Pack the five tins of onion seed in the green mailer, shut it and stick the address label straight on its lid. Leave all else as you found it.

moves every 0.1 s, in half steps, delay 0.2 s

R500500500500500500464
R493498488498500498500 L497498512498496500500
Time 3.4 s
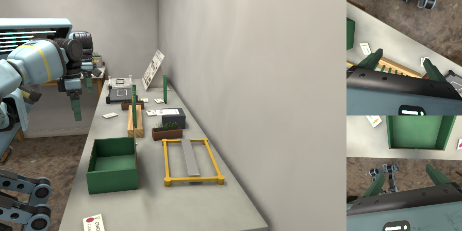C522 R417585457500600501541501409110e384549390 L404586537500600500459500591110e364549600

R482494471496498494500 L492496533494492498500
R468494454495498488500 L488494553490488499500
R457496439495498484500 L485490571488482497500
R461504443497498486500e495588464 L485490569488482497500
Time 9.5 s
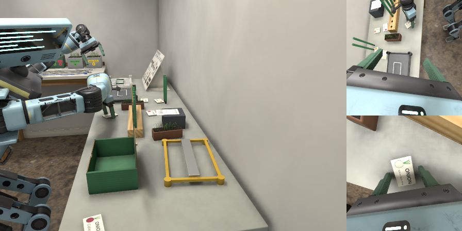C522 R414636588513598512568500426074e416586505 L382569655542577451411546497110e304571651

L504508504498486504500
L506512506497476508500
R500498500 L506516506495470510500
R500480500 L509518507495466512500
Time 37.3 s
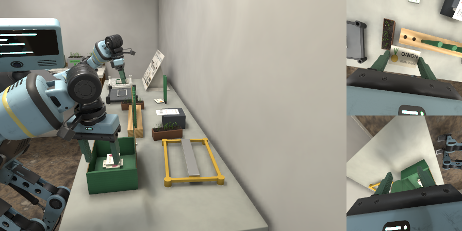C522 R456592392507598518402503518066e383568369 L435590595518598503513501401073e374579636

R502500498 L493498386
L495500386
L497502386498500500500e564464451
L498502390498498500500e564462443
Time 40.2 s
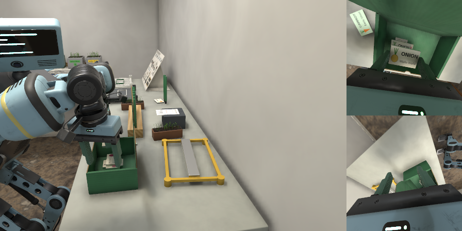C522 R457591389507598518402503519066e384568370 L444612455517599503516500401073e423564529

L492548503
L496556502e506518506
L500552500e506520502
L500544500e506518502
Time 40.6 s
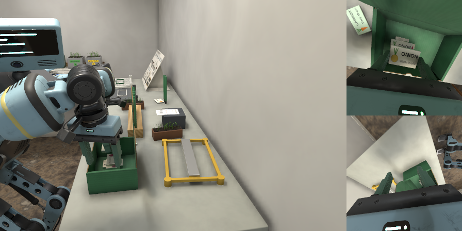C522 R457591389507598518402503519066e384568370 L443618455517599503516500401073e424567530

L500534500e504518500
L500526500
L500514500
hold
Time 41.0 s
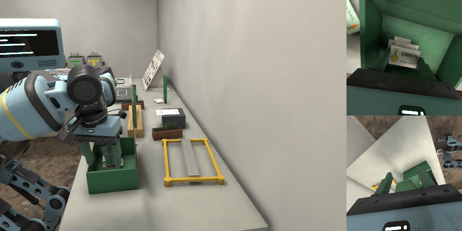C522 R457592389507598518402503519066e384568370 L443628456517599503516500401073e425571531

hold
hold
L500500500500500498512
hold
hold
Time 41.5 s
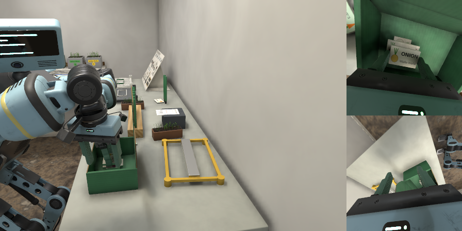C522 R457591389507598518402503519066e384568370 L443630456517599503516500401073e425573531

hold
L500488500
L500466500
L500440502
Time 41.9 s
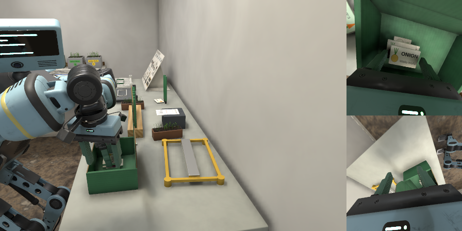C522 R457591389507598518402503519066e384568370 L443630456518598503516500401085e425572531

L498416504
L496410524
L494422557502498498500
L492434581502498496500
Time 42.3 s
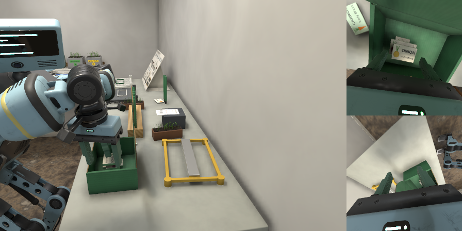C522 R457591389507598518402503519066e384568370 L443617456518598503516500401085e424566531

L489440589502498496500
L489444593502496496500
L489446593502496496500
L491448595502496494500
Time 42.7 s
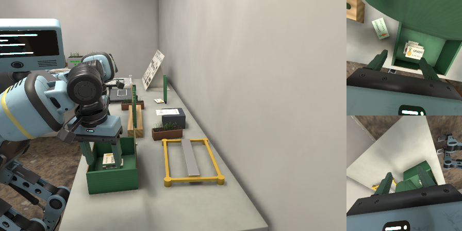C522 R457591389507598518402503519066e384568370 L441602471520598504518500402085e425557546

L493450595502496496500e483470586
L498452598504496496500e481478586
L504458600504498496500e479488586
L508466602502498496500
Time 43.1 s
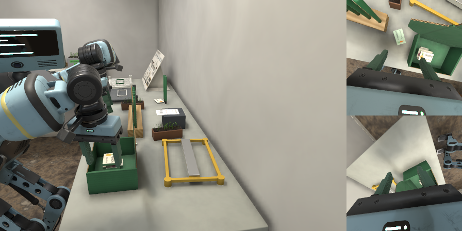C522 R457591389507598518402503519066e384568370 L439590492524597505520500402085e422551565

L512470603502496496500
L518476607502496496500
L524484604502496496500
L528490604502496496500
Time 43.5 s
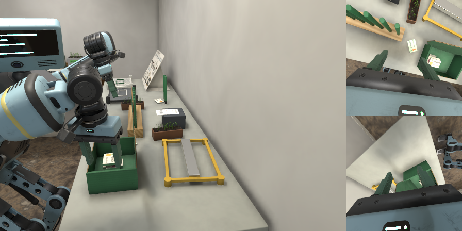C522 R457591389507598518402503519066e384568370 L441582514528596507523500403085e417550584

L530494604502498496500e464522575
L532498604504498496500e461520569
L532498604504498496500
L534498602502496496500
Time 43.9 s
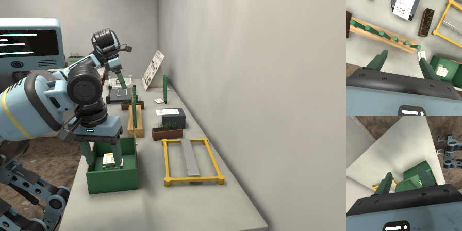C522 R457591389507598518402503519066e384568370 L447580537531595508525500403085e410555602

L534498604502496496500
L534498606502498496500
L532500606502498496500
L530502604502496494500e459520539
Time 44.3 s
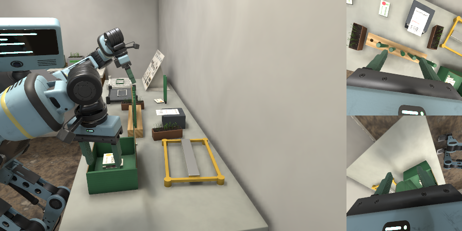C522 R457591389507598518402503519066e383568370 L454579560533594510527501404085e402561615

L530506602
L528512604502498496500
L526520604502498496500
L524528602502498496500
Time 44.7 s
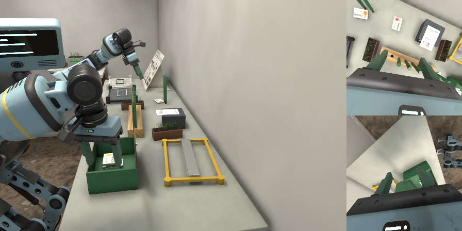C522 R457592389507598518402503519066e384568370 L461580582536593511528500404085e393566624

L522532601502498496500
L518538599502496496500
L515542597502496496500
L514546597502498496500
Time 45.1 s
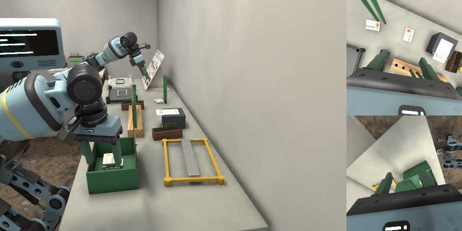C522 R457591389507598518402503519066e384568370 L467585605538592512530500404085e386573630

L513550595e465520517
L513552593502498496500e471512512
L513552593
L511554591502498496500
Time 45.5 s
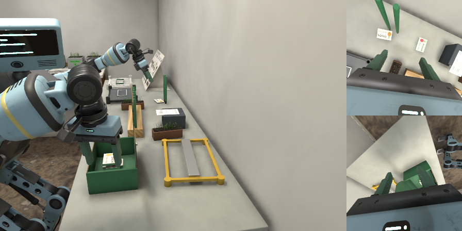C522 R457591389507598518402503519066e384568370 L470595626540591513531500405085e380578634

L511560587
L508568578500498498500
L509578560500498498500
L505574538
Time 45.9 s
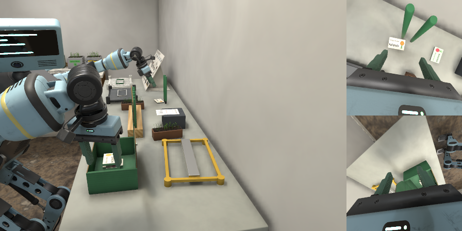C522 R457591389507598518402503519066e384568370 L473608646542590515532500405085e376582635

L501558518
L500534506
L500514500
hold
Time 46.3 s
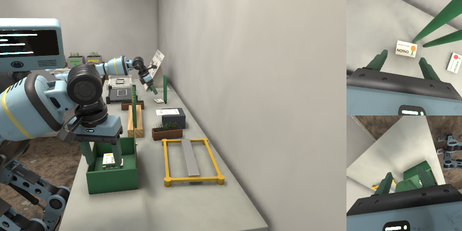C522 R457591389507598518402503519066e384568370 L474623655542589515533500406085e375585636

hold
hold
L516512499500498500513
L530524496500496500500
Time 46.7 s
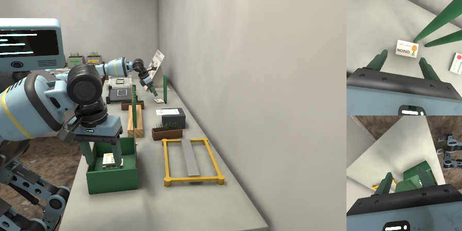C522 R457591389507598518402503519066e384568370 L474625655543589515533500406085e375585636

L530538496502496500500
L518546499
L506544502
L502534500
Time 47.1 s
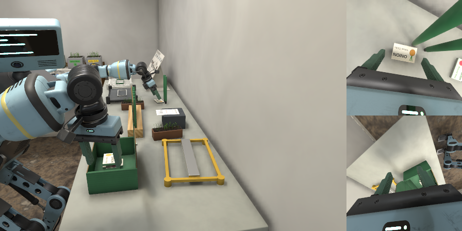C522 R458591389507598518402503519066e384568370 L479631655542589516535501406098e379585635

L500518498
hold
hold
hold
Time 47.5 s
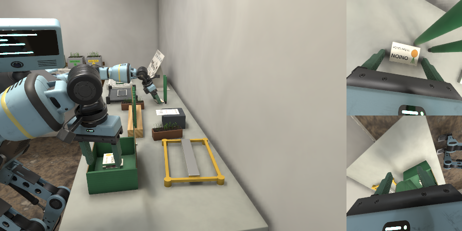C522 R457591389507598518402503519066e384568370 L479637655542589516535500406098e380587634

L500500502500500500465
hold
hold
hold
hold
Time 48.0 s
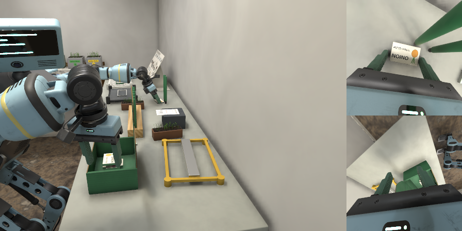C522 R457591389507598518402503519066e384568370 L479637655542589516535500406076e380587634

hold
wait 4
L494490500
L486472503
L482444503
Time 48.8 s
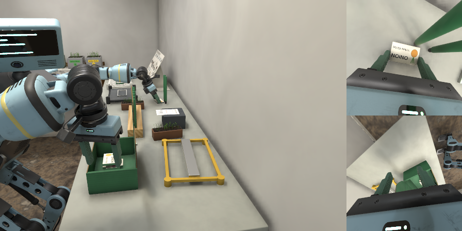C522 R457591389507598518402503519066e384568370 L479637655542589516535500406073e380587634

L482416503
L485400489
L485404467498504502500
L485420439498508502500
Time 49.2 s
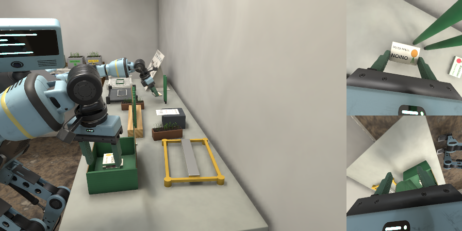C522 R457591389507598518402503519066e384568370 L476622655543589516535500406073e377585635

L485444415500510502500e496486498
L486462399500510504500e498488498
L490468392498512504500e508488495
L492472390498512504500e515488493
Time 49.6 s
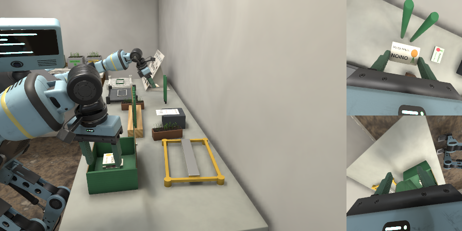C522 R457591389507598518402503519066e384568370 L472607641542589514530501405073e376582636

L494472390498512504500e521486490
L494472390498512504500e531484486
L496472390498512504500e531480484
L498472390498512502500
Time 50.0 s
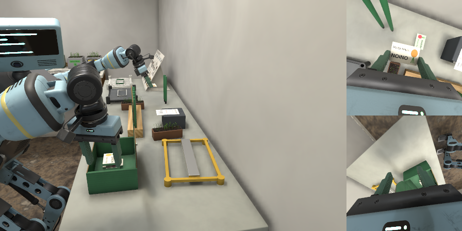C522 R457591389507598518402503519066e384568370 L470600617541591510521501402073e379579634

L500472392500512502500
L500472390500512504500
L500472390498512504500
L500472392498512504500
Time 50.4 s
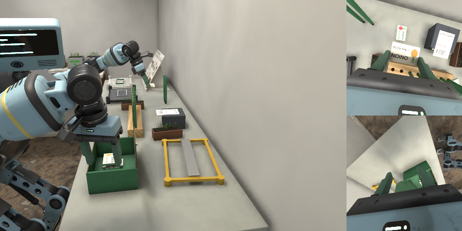C522 R457591389507598518402503519066e384568370 L469594593540591506513501401073e387575630

L500474392498512502500e547464456
L498472390498512502500
L494472390500512502500
L490474390500512504500
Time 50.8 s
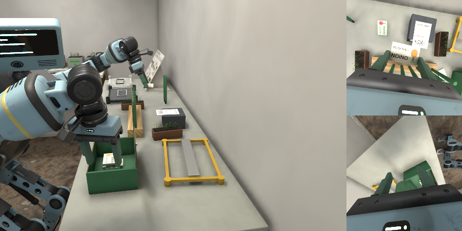C522 R457591389507598518402503519066e384568370 L469588569538592502504501400073e398568621

L486476393498512504500
L478478395498512502500
L472480400498512502500e530470444
L471482414500510502500e522472450
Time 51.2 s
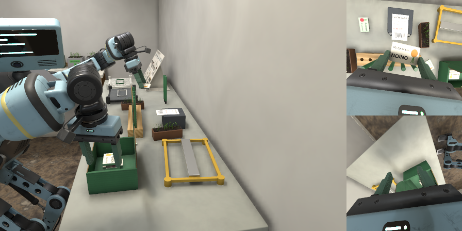C522 R457591389507598518402503519066e384568370 L466583545535593499495501400073e408562608

L477488440500508502500e515480463
L485494465
L493498487
hold
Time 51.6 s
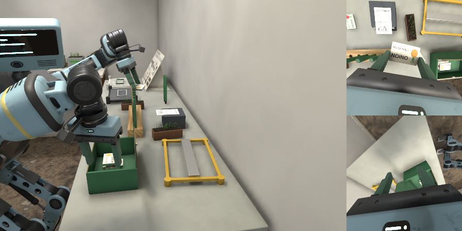C522 R457591389507598518402503519066e384568370 L461579529534594496488501401073e413556598

L500500500
hold
B499499501
B498496502
B497492505
B496487508
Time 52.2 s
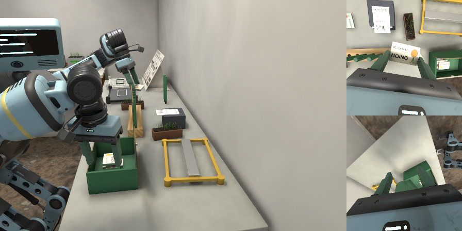C522 R457591389507598518402503519066e384568370 L460579528534594496488500401073e414556597

B494482511
B493478513
B492475515
R500500500 B490472517
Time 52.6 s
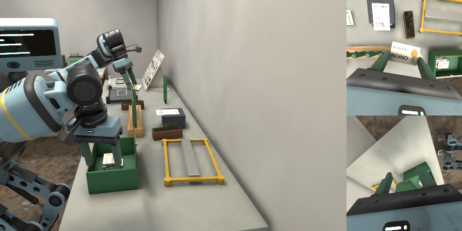C522 R458591388506598518401503517066e384568366 L457579527534594497490500400073e409556594

B489469519
B489466520
B488464521
B488464522
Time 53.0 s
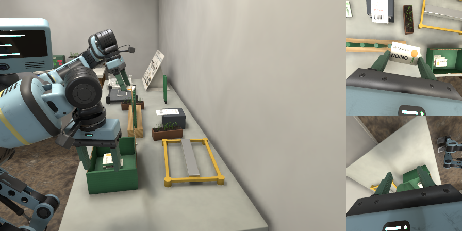C522 R457591383505598518401503512066e385568358 L450579522534594498495500400073e398556587

B488463523
B488462523
B488462523
B488464522
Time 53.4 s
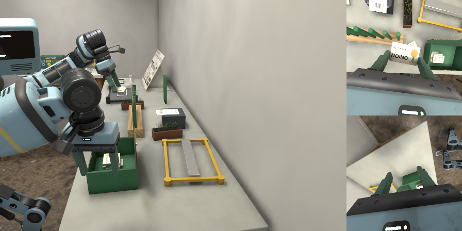C522 R458591378504598519400503505066e387568348 L441579516534594501502500400073e385556577

B488465521
B489467520
B490469519
B490472517
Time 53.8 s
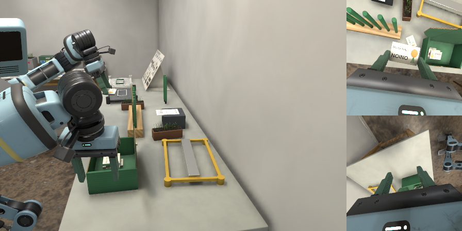C522 R458591372503598519400503498066e390568337 L432579508534594503509500400073e373556566

B491476515
B493480512
B495483510
B496487508
